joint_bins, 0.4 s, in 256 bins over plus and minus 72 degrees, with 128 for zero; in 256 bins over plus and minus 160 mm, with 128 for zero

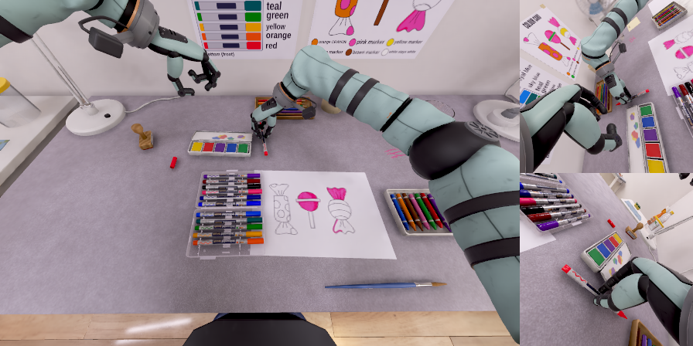R joints 102 37 -64 60 133 -81 -30, 665 -9 20, 0 0 -100, -4 100 0, 0, tips 12 30 105, 13 48 106, 5 37 61. L joints 116 69 -69 93 131 -76 13, 622 121 180, -1 -1 -100, -50 86 0, 11, tips 14 -23 90, 14 -56 92, 6 -37 62. Torso joints 65. Base. Head 0 33. Camera 289 0 388, 55 0 -84, 0 -100 0

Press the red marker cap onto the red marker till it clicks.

129 147 127 158 128 133 145 1 128 128 128 128 129 128 128 128 127 128 128 128 128 128 128 128 36 128 128 128 128 128 128 128 128 128 128 128 128 128 128 128
